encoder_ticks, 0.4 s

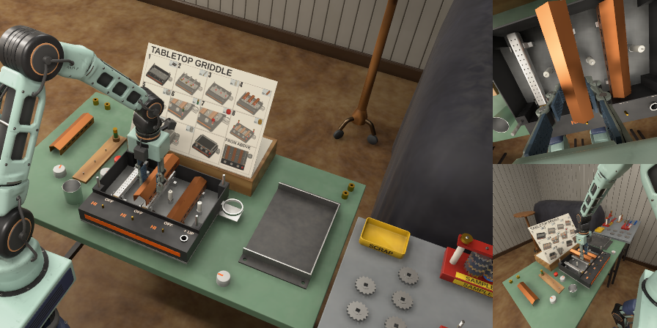R joints -1 28 -19 114 13 40 -24, 453 -117 118, 0 0 -100, -5 -100 0, 40. Torso joints 406. Base. Camera -466 -659 1241, 69 20 -70, 35 -93 8
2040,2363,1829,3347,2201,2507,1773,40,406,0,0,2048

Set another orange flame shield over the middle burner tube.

2055,2396,1846,3356,2216,2466,1754,36,406,0,0,2048
